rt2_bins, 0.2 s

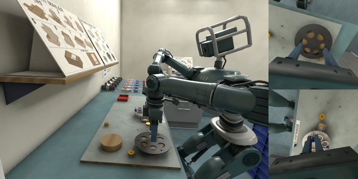R 393 60 98, 1 0 -100, 86 50 1, 12. L 401 318 83, 0 0 -100, -1 100 0, 70. Base. Camera 455 828 392, 5 -97 -25, -100 -6 3

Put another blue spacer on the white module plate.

0 128 128 123 128 128 128 236 128 128 128 128 128 128 94 128 128 128
